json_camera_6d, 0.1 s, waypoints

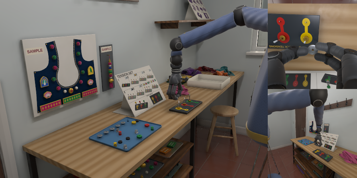R 280 65 1590, 3 97 26, -62 22 -75, 14, tips 0 -21 159, 15 16 160, -15 16 160. Camera 581, -4 -96 -26
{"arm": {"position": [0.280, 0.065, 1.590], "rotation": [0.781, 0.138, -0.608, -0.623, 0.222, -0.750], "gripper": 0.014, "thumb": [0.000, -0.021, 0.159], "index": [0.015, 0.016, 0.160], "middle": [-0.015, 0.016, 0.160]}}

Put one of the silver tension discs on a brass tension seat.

{"arm": {"position": [0.304, 0.066, 1.603], "rotation": [0.802, 0.124, -0.584, -0.596, 0.231, -0.769], "gripper": 0.000, "thumb": [0.000, -0.018, 0.158], "index": [0.015, 0.014, 0.159], "middle": [-0.015, 0.014, 0.159]}}
